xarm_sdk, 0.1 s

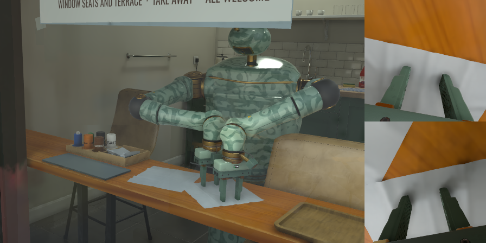R 427 -53 13, 0 0 -100, -71 70 -1, 41. L 525 48 13, 0 -1 -100, 70 -71 1, 42. Base. Camera 1668 348 474, -91 -38 -19, -39 92 4
right.set_servo_cartesian([427.3, -53.3, 13.4, -179.7, -0.1, -134.5])
right.set_gripper_position(317)
left.set_servo_cartesian([525.4, 48.2, 13.1, 179.6, 0.2, 44.6])
left.set_gripper_position(326)
base.move(0.0, 0.0, 0.0)

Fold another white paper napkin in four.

right.set_servo_cartesian([427.6, -53.2, 10.3, -179.7, 0.0, -134.5])
left.set_servo_cartesian([525.7, 48.2, 9.7, 179.6, 0.2, 44.6])
